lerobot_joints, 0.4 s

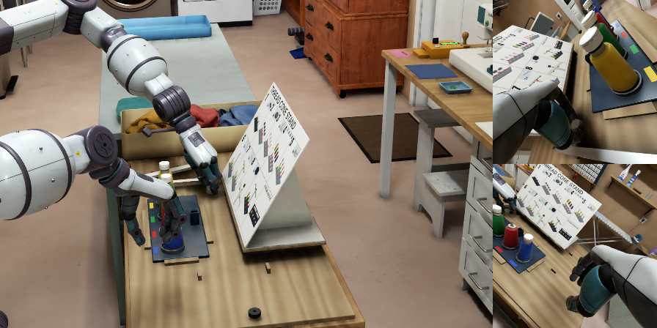R joints 139 85 -119 135 61 -56 46, 567 -329 181, 0 0 -100, 98 22 0, 33, tips 21 31 153, 33 84 154, 9 85 154. L joints 125 51 -125 106 68 -23 1, 738 187 34, 24 11 -96, -46 89 -1, 8, tips 21 -39 153, 24 -80 155, 9 -55 79. Torso joints 439. Base. Camera 563 -1747 971, 13 90 -41, 99 -15 -2
{"right_j1.pos": 139.0, "right_j2.pos": 84.9, "right_j3.pos": -118.6, "right_j4.pos": 134.5, "right_j5.pos": 61.1, "right_j6.pos": -55.6, "right_j7.pos": 45.9, "right_grip.pos": 28, "right_thumb_x.pos": 21.1, "right_thumb_y.pos": 31.4, "right_thumb_z.pos": 153.1, "right_index_x.pos": 33.3, "right_index_y.pos": 84.4, "right_index_z.pos": 154.5, "right_middle_x.pos": 8.6, "right_middle_y.pos": 84.7, "right_middle_z.pos": 154.1, "left_j1.pos": 125.1, "left_j2.pos": 51.3, "left_j3.pos": -124.5, "left_j4.pos": 106.2, "left_j5.pos": 68.4, "left_j6.pos": -22.7, "left_j7.pos": 1.0, "left_grip.pos": 7, "left_thumb_x.pos": 21.4, "left_thumb_y.pos": -38.7, "left_thumb_z.pos": 152.9, "left_index_x.pos": 23.8, "left_index_y.pos": -79.9, "left_index_z.pos": 155.2, "left_middle_x.pos": 8.6, "left_middle_y.pos": -55.3, "left_middle_z.pos": 78.7, "t1.pos": 439.3, "forward.pos": 0.0, "left.pos": 0.0, "turn_left.pos": 0.0}

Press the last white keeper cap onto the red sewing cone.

{"right_j1.pos": 139.0, "right_j2.pos": 85.0, "right_j3.pos": -118.6, "right_j4.pos": 134.5, "right_j5.pos": 61.2, "right_j6.pos": -55.5, "right_j7.pos": 45.9, "right_grip.pos": 27, "right_thumb_x.pos": 20.9, "right_thumb_y.pos": 31.4, "right_thumb_z.pos": 153.1, "right_index_x.pos": 33.2, "right_index_y.pos": 84.3, "right_index_z.pos": 154.5, "right_middle_x.pos": 8.6, "right_middle_y.pos": 84.6, "right_middle_z.pos": 154.1, "left_j1.pos": 126.7, "left_j2.pos": 52.0, "left_j3.pos": -122.5, "left_j4.pos": 109.0, "left_j5.pos": 66.8, "left_j6.pos": -27.2, "left_j7.pos": 5.5, "left_grip.pos": 0, "left_thumb_x.pos": 22.4, "left_thumb_y.pos": -43.5, "left_thumb_z.pos": 151.9, "left_index_x.pos": 24.6, "left_index_y.pos": -71.8, "left_index_z.pos": 153.1, "left_middle_x.pos": 8.6, "left_middle_y.pos": -55.5, "left_middle_z.pos": 78.3, "t1.pos": 439.4, "forward.pos": 0.0, "left.pos": -0.1, "turn_left.pos": 0.0}
